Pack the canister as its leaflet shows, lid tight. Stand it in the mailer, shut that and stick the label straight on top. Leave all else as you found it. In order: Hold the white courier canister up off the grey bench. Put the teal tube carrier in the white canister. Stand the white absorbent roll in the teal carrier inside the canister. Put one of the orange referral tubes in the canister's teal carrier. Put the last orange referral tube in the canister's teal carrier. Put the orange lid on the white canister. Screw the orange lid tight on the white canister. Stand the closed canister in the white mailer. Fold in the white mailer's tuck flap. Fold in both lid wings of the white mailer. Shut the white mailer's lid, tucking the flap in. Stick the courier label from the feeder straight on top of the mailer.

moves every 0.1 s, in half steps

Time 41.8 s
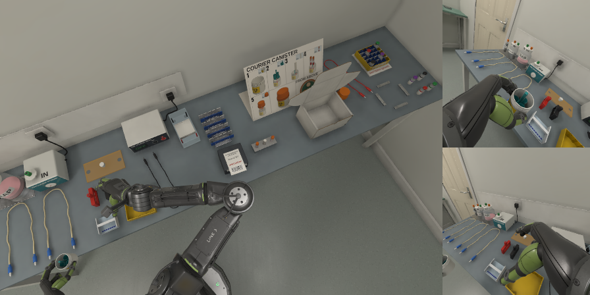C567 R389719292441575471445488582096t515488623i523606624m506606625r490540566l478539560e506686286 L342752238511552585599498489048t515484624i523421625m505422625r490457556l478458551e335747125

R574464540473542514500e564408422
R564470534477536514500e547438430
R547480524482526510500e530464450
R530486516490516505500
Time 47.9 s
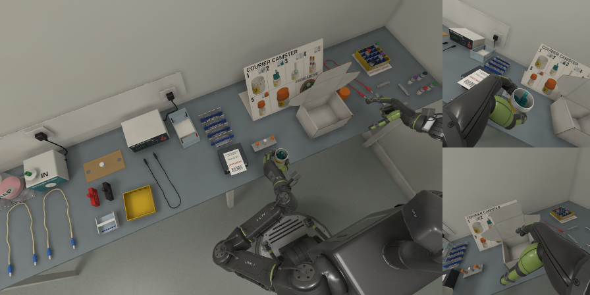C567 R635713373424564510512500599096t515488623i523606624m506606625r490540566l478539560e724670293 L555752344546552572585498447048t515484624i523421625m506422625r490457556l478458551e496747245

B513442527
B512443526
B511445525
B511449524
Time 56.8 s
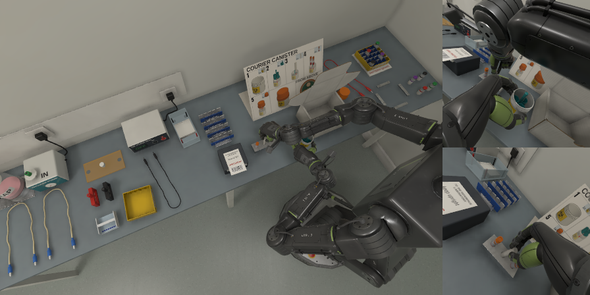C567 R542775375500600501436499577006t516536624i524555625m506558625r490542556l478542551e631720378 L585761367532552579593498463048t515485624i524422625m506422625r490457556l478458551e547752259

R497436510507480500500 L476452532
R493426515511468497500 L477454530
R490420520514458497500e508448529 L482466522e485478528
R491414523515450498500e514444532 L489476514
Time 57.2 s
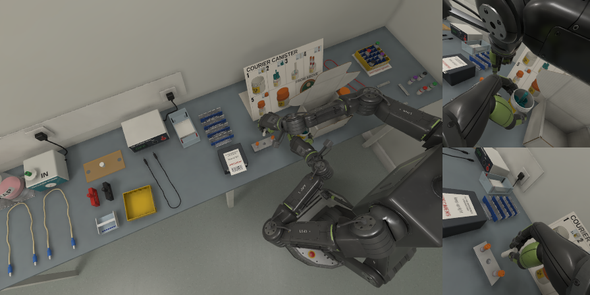C567 R539759379500599510418494557006t516535624i523556625m506558625r490543556l478542551e633711383 L580753372532552579593498463048t515485624i524422625m506422625r490457556l478458551e544748265

R495412523516448496500e521448531
R501414522515446495500e520448529 L502494501500498500500
R509414520513444494500
R515414518510444492500
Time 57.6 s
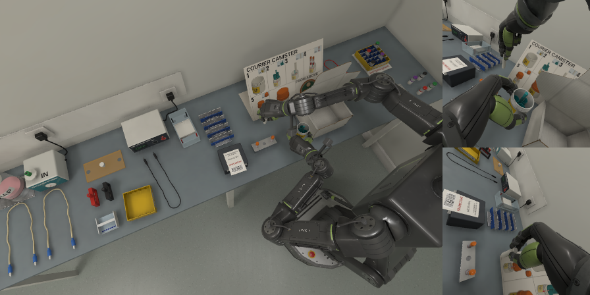C567 R539740384497598521402493518006t516535624i523556625m506558625r490543556l478542551e638700390 L579752373532552579593498464048t515485624i524422625m506422625r490457556l478458551e543748267

R524416515507444492500
R533420511505444491500
R546422505501444491500i500498499
R557424499496444491500t500509497i500497499
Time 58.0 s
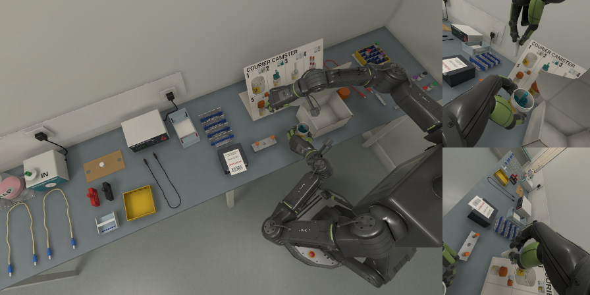C567 R547723386493597521403498475006t516535624i524556625m506558625r490543556l478542551e645692396 L579752373532552579593498464048t515485624i524422625m506422625r490457556l478458551e543748266

R569434490494444491500t500510497m499494497
R579444482489444491500t500511497i499496499m499493497
R587460473485446491500
R589476465483446490500e535512516
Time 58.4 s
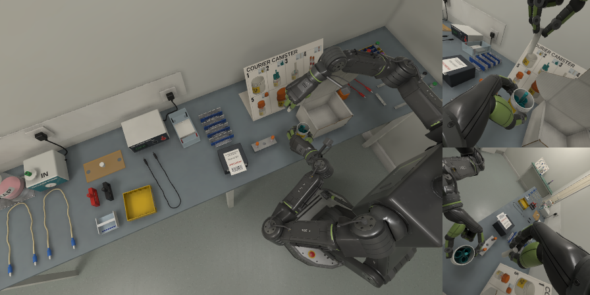C567 R564712381491599510421499438005t516536624i524555625m506557625r490543556l478542551e654691400 L579752373532552579593498464048t515485624i524422625m506422625r490457556l478458551e543748266

R584502462483444490500e528522512
R575524461483446490500
R558544465488450488500
R540552473493456489500
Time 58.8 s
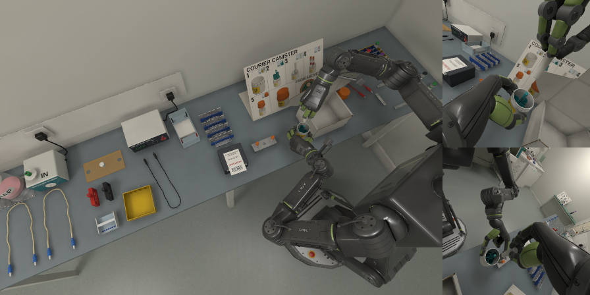C567 R578718374495600498451496413005t516536624i524556626m506557625r490543556l478542551e658697402 L579752373532552579593498464048t515485624i524422625m506422625r490457556l478458551e543748266

R521546480496466491500
R510532487500478493500t499506498i499498499m500495498
R506516494 L501498498
R504504498501498498500
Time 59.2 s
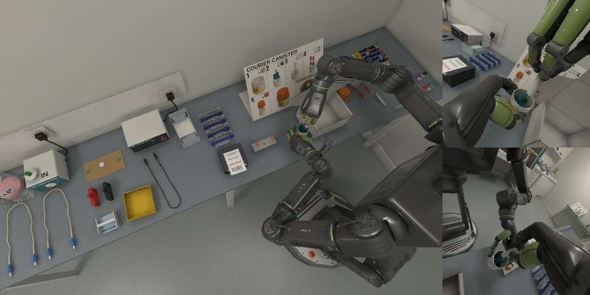C567 R580724372499600497463497407006t515536624i524556625m506558625r490543556l478542551e656701401 L579752373532552579593498464048t515485624i524422625m506422625r490457556l478458551e543747266

hold
hold
hold
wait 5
R507500497500500504500
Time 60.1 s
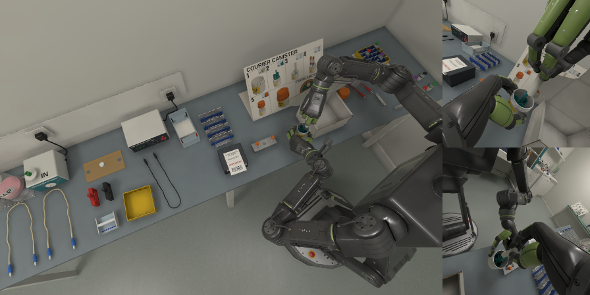C567 R580724372499600497463497407006t515535624i524556625m506557625r490543556l478542551e656701401 L579752373532552579593498464048t515485624i524422625m506422625r490457556l478458551e543747266

R511502497500500507500
R513506498500500507500
R511514497500500507500
R508530498
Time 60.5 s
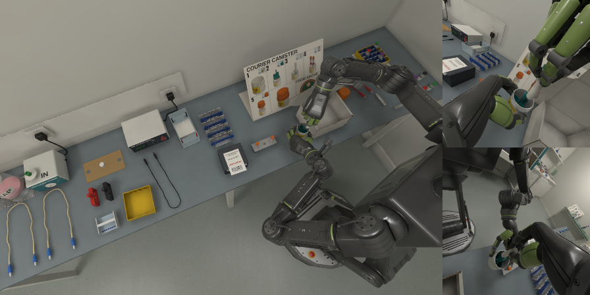C567 R582726372494600498463496407006t515535624i524556625m506557625r490543556l478542551e660703402 L579752373532552579593498464048t515485624i524422625m506422625r490457556l478458551e543747266

R503542499
R501538498
R501526498e504506500
R503512499e502500501
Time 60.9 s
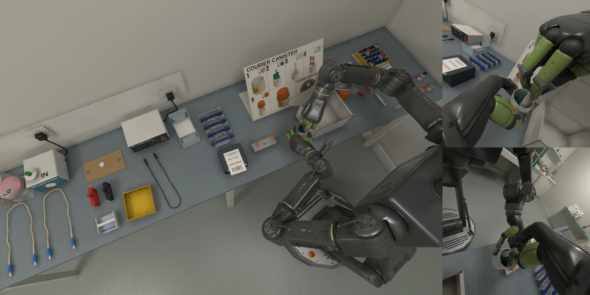C567 R582734372494600498463496407006t515535624i524556625m506557625r490543556l478542551e661707402 L579752373532552579593498464048t515485624i524422625m506422625r490457556l478458551e543747266

hold
hold
hold
hold
R501500498
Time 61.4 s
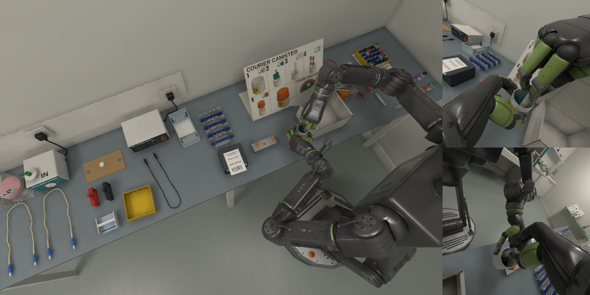C567 R582734372494600498463496407006t515535624i524556625m506557625r490543556l478542551e662708402 L579752373532552579593498464048t515485624i524422625m506422625r490457556l478458551e543748266

R501502498
R501504498
hold
R503502499
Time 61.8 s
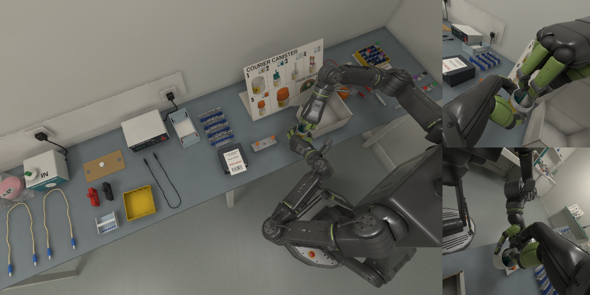C567 R582735372494600498463496407006t515535624i524556625m506557625r490543556l478542551e662708402 L579752373532552579593498464048t515485624i524422625m506422625r490457556l478458551e543748266

R503504499
R503508499
R501508498
R502508497
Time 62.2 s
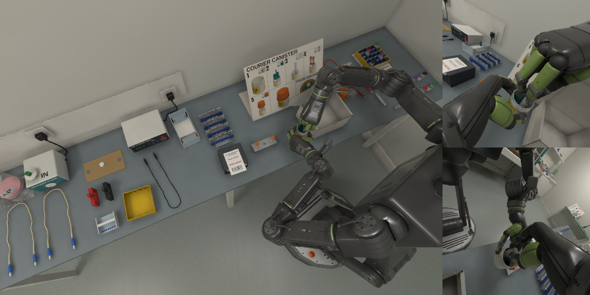C567 R582737372494600498463496407006t515535624i524556625m506557625r490543556l478542551e662709402 L579752373532552579593498464048t515485624i524422625m506422625r490457556l478458551e543748266

R502508497
R503510499
R503510499
R503508499
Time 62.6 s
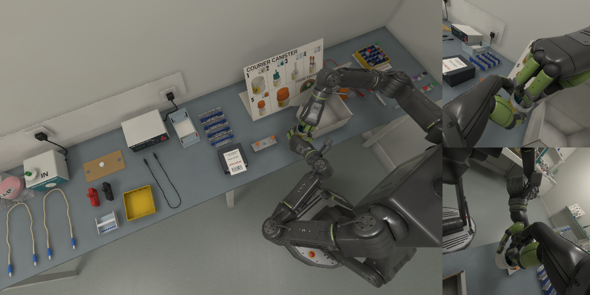C567 R582740372494600498463496407006t515535624i524556625m506557625r490543556l478542551e662710402 L579752373532552579593498464048t515485624i524422625m506422625r490457556l478458551e543748266

R501508498
R501510498
R501508498
R503504499
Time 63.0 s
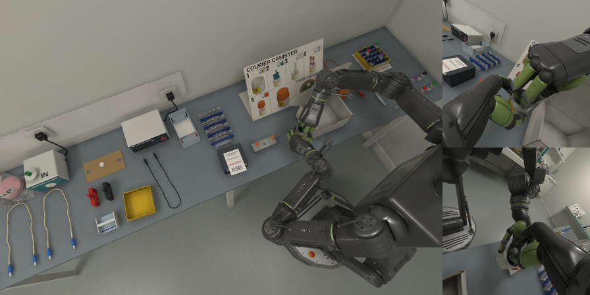C567 R582742372494600498463496407006t515535624i524556625m506557625r490543556l478542551e662712402 L579752373532552579593498464048t515485624i524422625m506422625r490457556l478458551e543748266

hold
hold
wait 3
R499496497
Lt502460487m500520494
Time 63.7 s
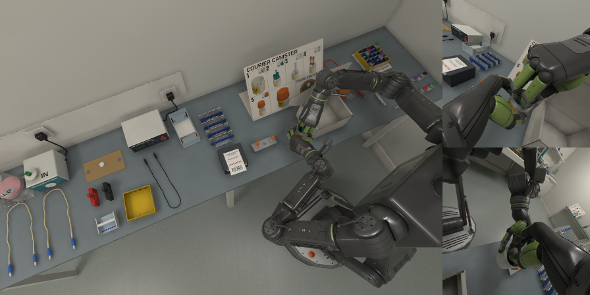C567 R582742372494600498463496407006t515535624i524556625m506557625r490543556l478542551e662712402 L579752373532552579593498464048t515485624i524422625m506422625r490457556l478458551e543748266

hold
hold
R503496499t499504499i500499500m500497499 L504506493
R503492499t499500500i500499500m500499500 L508516486
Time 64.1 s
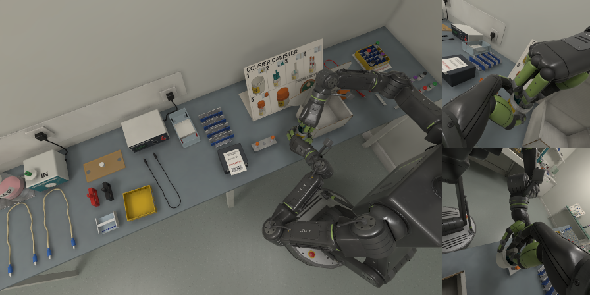C567 R582742372494600498463496407007t515535625i524556626m506558625r490543556l478542551e662712402 L580754372532552579593498464048t513485624i524422625m507422626r490457556l478458551e543748266

R502482497t500498500i500502500m500502500 L516528477
R502472497t500496500i500504500m500504500 L520540470t505460487i497521496
R501456498500506500500t500490500i501512500m500511500r500499502l500499501 L527544467
R497446501500514500500t500481499i500522499m500519500r500500504l501498505 L528540470499502502500e514512473
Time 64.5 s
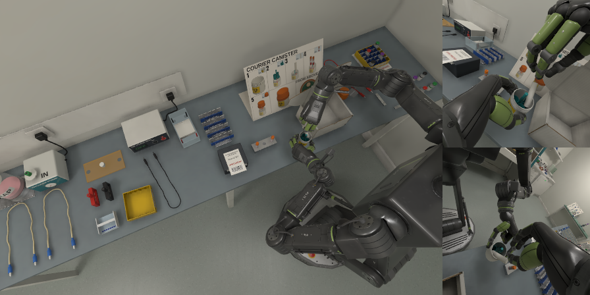C567 R582734372494600498460496408023t515527625i524565626m506566625r490542557l478541552e662709402 L584763366532552579593498464048t514485624i524422626m507422626r490457556l478458551e547752259

R491444504500528500500t500484500i499518500r500499504l500499503 L523530477e509506482
R480450506499540497500t500491500i499510500r500497504l501498503 L516518486e506506490
R463468510499550497500r500498504l501498503 L509508494
R450490514500554500500m501501500r500498503e491480499 Lt506460487
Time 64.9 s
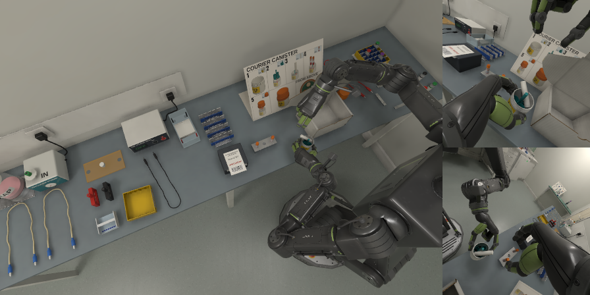C567 R576726374495600499433496426049t515515625i524579626m506578625r490540563l479539557e662703403 L587766364532553579593499463048t514485624i523422626m507422626r490457556l478458551e548753257

R437510518500556500500r500500502
R429526520501558498500r500500502l500500502 L501498498
R423542519501558498500
R420552519500558500500r500500502
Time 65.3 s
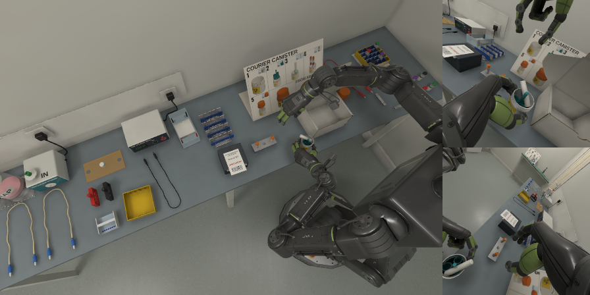C567 R559733378497600500408497461049t515515625i524579626m507579625r490540565l479538559e655701401 L587766364532553579593498463048t516485624i523421626m507422626r490457556l478458551e548753256

R421562518500558500500l500501501
R423568514503556499500
R431574510503556499500
R439576505502556501500e448518462
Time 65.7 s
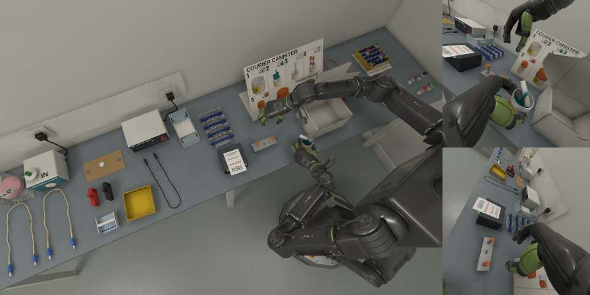C567 R543748381499600500400499503049t515515625i524579626m507579625r490540566l478539560e644705394 L587766364532553579593498463048t516485624i523421626m507422626r490457556l478458551e548753256

R453572497502554501500
R466562494502546501500
R481548493502534501500
R492530493500522500500
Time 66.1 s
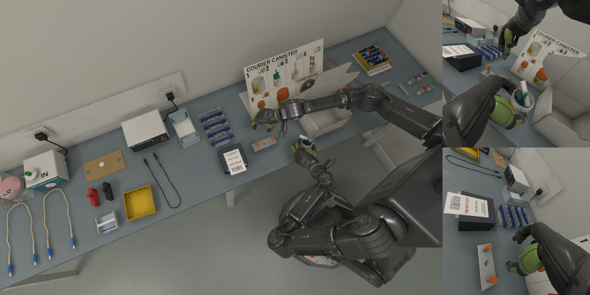C567 R536761380500600500406500533049t515515625i524579626m507579625r490540566l478539560e635709386 L587766363532553579593498463048t516485624i523421626m507422626r490457556l478458551e548753256

R498514496500510500500
hold
hold
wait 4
R506498501
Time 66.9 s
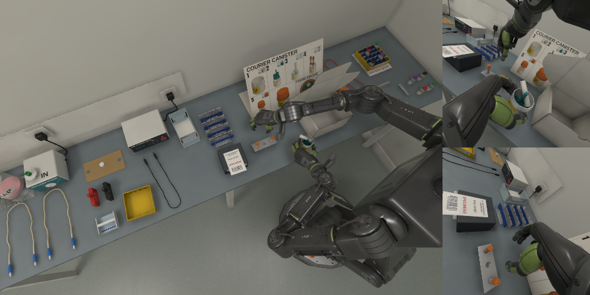C567 R535762380500600500406500535049t515515625i524579626m507579625r490540566l478539560e634710385 L587766364532553579593498463048t516485624i523421626m507422626r490457556l478458551e548753256

Lt503460487
R504498500500502500500
hold
hold
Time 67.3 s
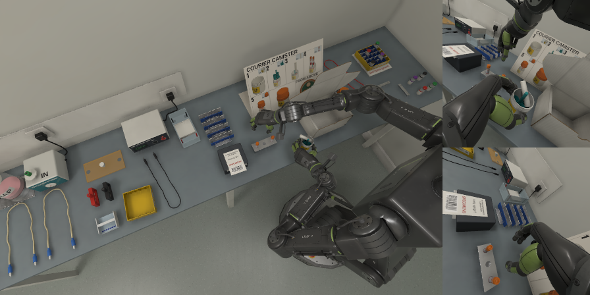C567 R536762380500600500407500536049t515515625i524579626m507579625r490540566l478539560e634710385 L587766364532553579593498463048t515485624i523421626m507422626r490457556l478458551e548753256

R499504490t500506500i500494500m500494500
R496512479t500512500i500488500m500488500
R492522467t500512500i500488500m500488500
R487532459t500512500i500487500m500488500
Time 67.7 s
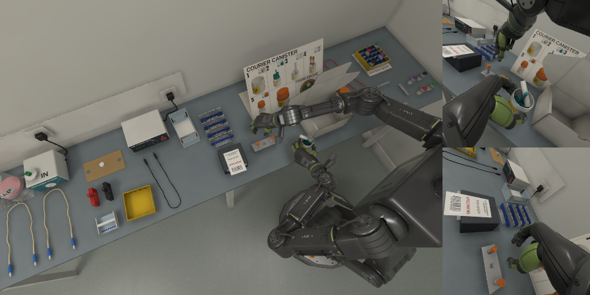C567 R534766376500600500407500536029t515525625i524568626m507568625r490540566l478539560e632712383 L587766364532553579593498463048t515485624i523421626m507422626r490457556l478458551e548753256

R488540462t500511500i500489500m500489500
R492544471t500504499i500497499m500498499r500500499l501500499
R496542484502500501500t500504500i500496500m500496500r500501500l501500500
R501538494t500503499i500497499m500498499
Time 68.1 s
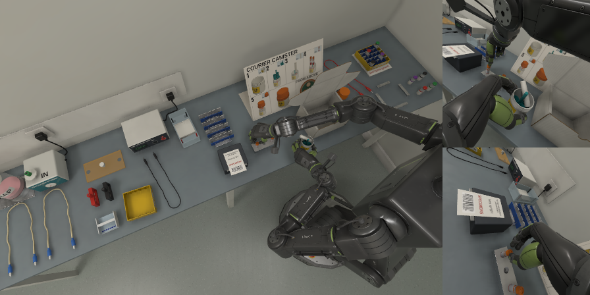C567 R532775370500600500407500536012t515533624i524560625m507561625r490540566l479539559e629717377 L587766363532553579593498463048t515485624i523421626m507422626r490457556l478458551e548753256

R503524499t500507498i499494499m499495499r500501498l500500498
R503514499t500502500i500499500m500499500r500499500l499500500
Rt500506498i500498499m500498499r500500499l500500499
Rt501510497i499496499m500495498r500500497l500500498
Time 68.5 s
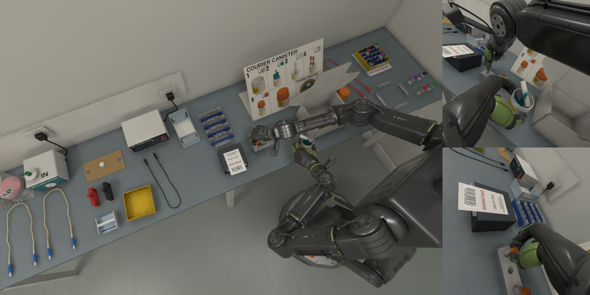C567 R532779369500600500407500536008t515535624i524557625m506559625r490540565l478539559e629719376 L587766364532553579593498463048t515485624i523421626m507422626r490457556l478458551e548753257

Rt501512496l501501497
Rr500500497
Ri499495498m499494498r500500497l501501498
Rt500510497l500500498
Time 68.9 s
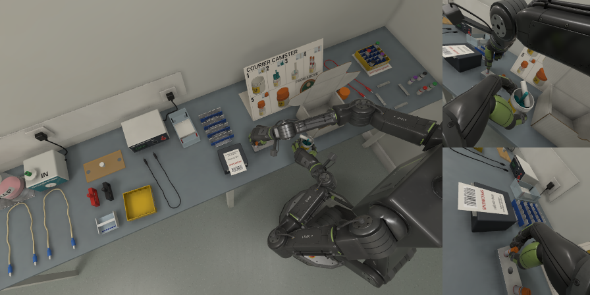C567 R532779369500600500407500536007t515536624i523557625m506559625r490540561l479540556e629719376 L587766364532553579593498463048t515485624i523421626m507422626r490457556l478458551e548753256

Rr500500497l500500498
hold
Ri499496499r500501497l500501498
hold
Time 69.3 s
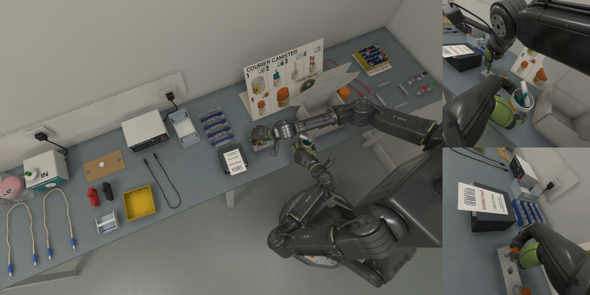C567 R532779369500600500407500536007t515536624i523557625m506558625r490541558l478541553e629719376 L587766364532553579593498463048t515485624i523421626m507422626r490457556l478458551e548753256

hold
R504490500r499501499l500501498 L500490504
R503480502e499484506 L493482512
R505464503499498502500 L486468519502500501500
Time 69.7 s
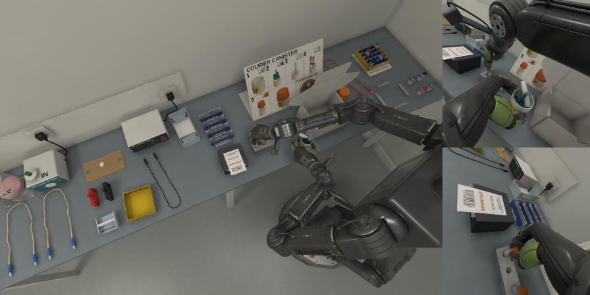C567 R532777370500600500407500536007t515536624i523557625m506558625r490542556l478542551e629718377 L585764365532553579593498463048t515485624i523421626m507422626r490457556l478458551e548752258

R509448505r500501499 L479456527
R519430511498498503500 L480452530502500501500
R528416519497496505500 L480452530
R542408523498494503500 L485464521e483482525
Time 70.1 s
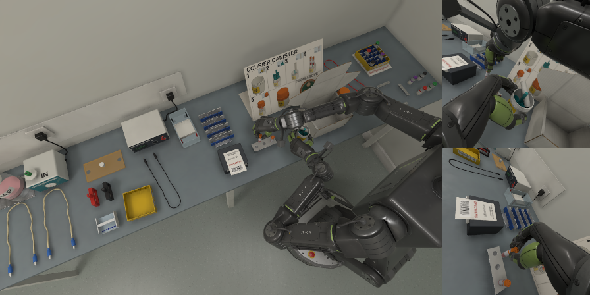C567 R536761373497600499406497534007t515536624i523557625m506558625r490543556l478542550e634712384 L580754372532552579593499463048t515484624i523421626m507422626r490457556l478458551e545749264

R554406523497494501500e546454551 L490476513e486484515
R562408521498492499500e552452550 L497488505e494492506
R569412518499492497500 Le499498502
R577418516500490496500 L503498499
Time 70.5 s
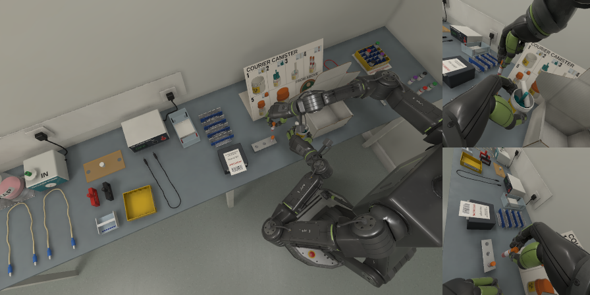C567 R549741378497600499404497528007t515536624i523557625m506558625r490543556l478542550e645702395 L579752373532552579593499463048t515485624i523421626m507422626r490457556l478458551e543747266

R583424513500490496500
R588430509500490496500
R593438505499490497500
R590452498501490498500
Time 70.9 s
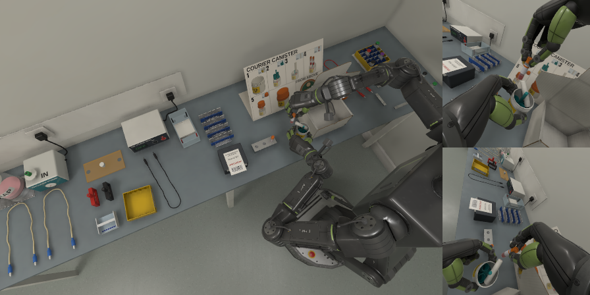C567 R569727380498600500402498521007t515536624i523557625m506558625r490543556l478542550e660696403 L579752373532552579593499463048t515485624i523421626m507422626r490457556l478458551e543747266

R582464492502492501500
R562478486500494500500t499510497r500501500 Lt502460487i499521496
R541490487500496500500e535492507
R519496493500498500500
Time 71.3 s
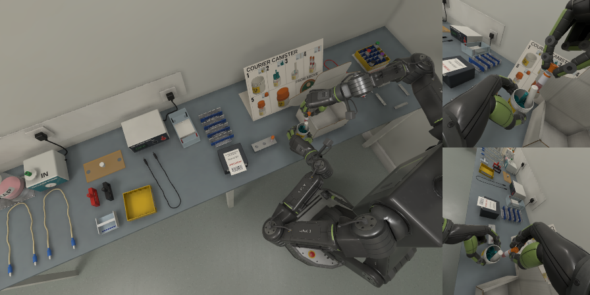C567 R581723378497600501401497517007t514536624i523556625m506558625r490543556l478542550e672693406 L579752373532552579593499463048t514484624i525422626m507421626r490457556l478458551e543747266

hold
hold
R501498498
hold
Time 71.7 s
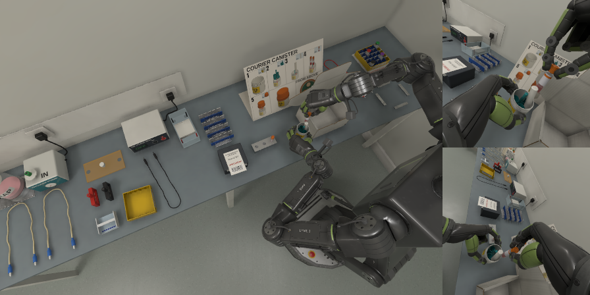C567 R581723378497600501401497517007t514536624i523556625m506558625r490543556l478542550e673693406 L579752373532552579593499463048t513484624i525422626m507421626r490457556l478458551e543747266

Lt506460487
hold
hold
hold
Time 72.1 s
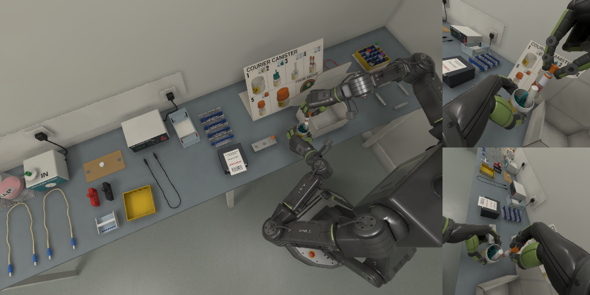C567 R581723378497600501401497517007t514536624i523556625m506558625r490543556l478542550e673693406 L579752373532552579593499463048t515484624i525422626m507422626r490457556l478458551e543747266

hold
hold
R499498497 L499498497
hold
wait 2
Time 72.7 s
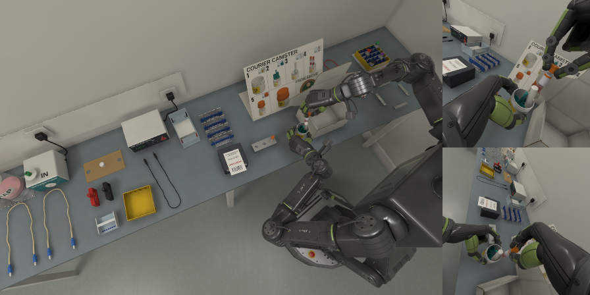C567 R580723378497600501401497517007t514536624i523556625m506558625r490543556l478542550e672693406 L579752373532552579593499463048t515484624i525422626m507422626r490457556l478458551e543747265

R501498494502500504500
R502500489503498507500
R501506487505498508500t500509497m500494497
R502514489505500508500
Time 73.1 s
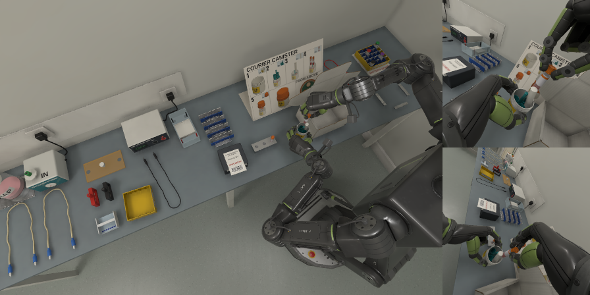C567 R580724376493600504402492516007t514536624i523556625m506558625r490543556l478542550e673694406 L579752373532552579593499463048t515484624i525422626m507422626r490457556l478458551e543747265

R501530494
R501542498
R501538498 Lt506460487i497521495m498520493
R501528498
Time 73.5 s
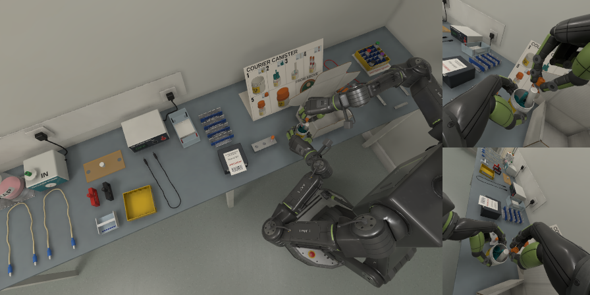C567 R580732376492600504402491516007t514535624i523556625m506558625r490543556l478542550e674699406 L579752373532552579593499463048t516485624i524422626m506422625r490457556l478458551e543747265

hold
R502502497
hold
hold
Lt502459487m500519495
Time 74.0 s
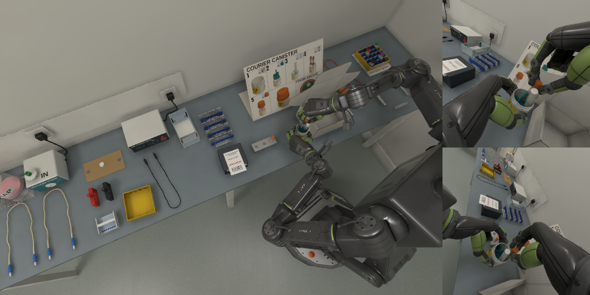C567 R580734376492600504402491516007t514535624i523556625m506558625r490543556l478542550e674700406 L579752373532552579593499463048t518485625i523421625m505423625r490457556l478458551e543747265

R500498500
hold
R501500498 Lt501459487m500519494
R503502499
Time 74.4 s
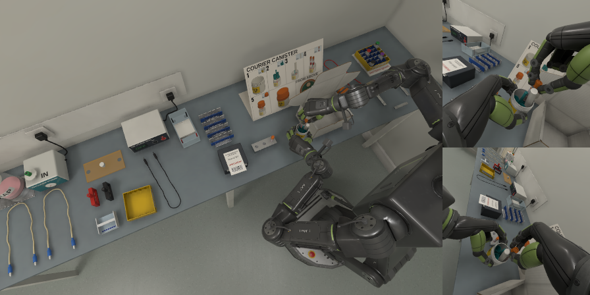C567 R580734376492600504402491516007t514535624i523556625m506558625r490543556l478542550e674700406 L579752373532552579593499463048t517485625i523421625m505422625r490457556l478458551e543747265

R503502499
R501502498
R501504498
R501504498
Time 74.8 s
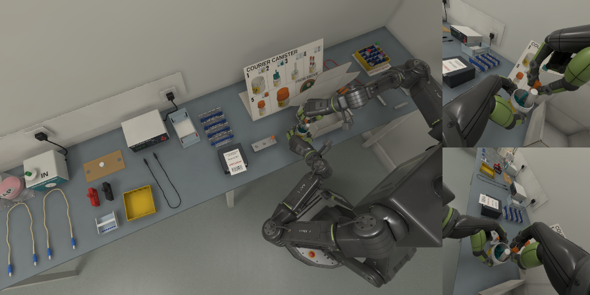C567 R580735376492600504402491516007t514536624i523556625m506558625r490543556l478542550e674701406 L579752373532552579593499463048t515485624i523422625m505422625r490457556l478458551e543747265

R501506498
R501508498
R503510499
R503496499 L501496498
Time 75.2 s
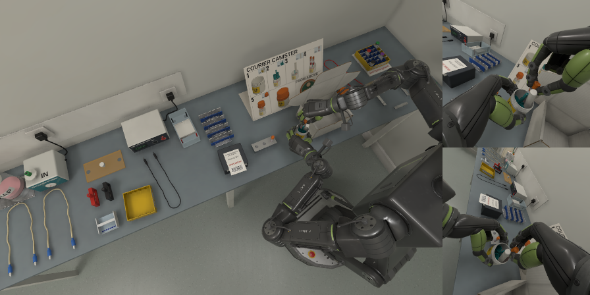C567 R579736376492600504402491516006t514536624i523556625m506558625r490543556l478542550e674702406 L579753373532553579593499463048t513484624i523422625m505422625r490457556l478458551e543747265

L501496498
R502496497
hold
hold
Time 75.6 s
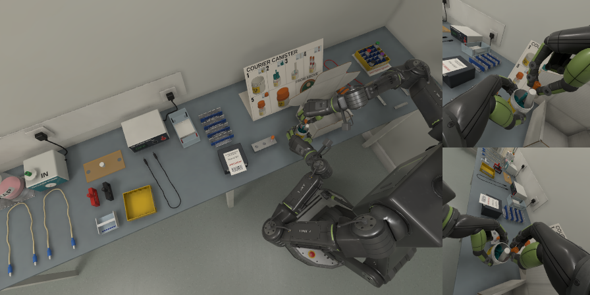C567 R580735376492600504402491516006t514536624i523556625m506558625r490543556l478542550e674701406 L579753373532552579593499463048t513484624i523422625m506422625r490457556l478458551e543747265

hold
R501492498
R501484498
R503472499
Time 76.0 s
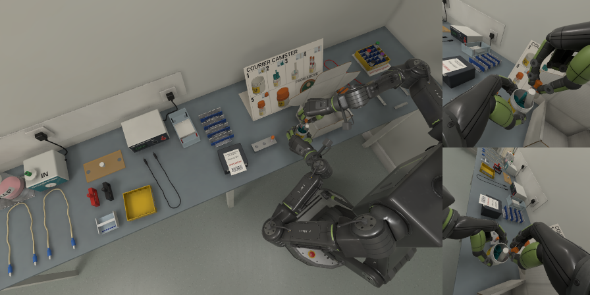C567 R580733376492600504402491516006t514536624i523556625m506558625r490543556l478542550e674701406 L579753373532552579593499463048t514484624i523422625m506422625r490457556l478458551e543747265

R503462499
R501458498
R502460497
R502468497
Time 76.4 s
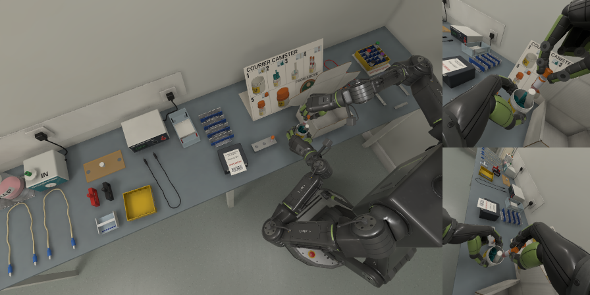C567 R580725376492600504402491516006t514536624i523556625m506558625r490543556l478542550e673696406 L579753373532552579593499463048t514484624i523422625m506422625r490457556l478458551e543747265

R503478499 Lt506460487
R503488499
hold
hold
hold
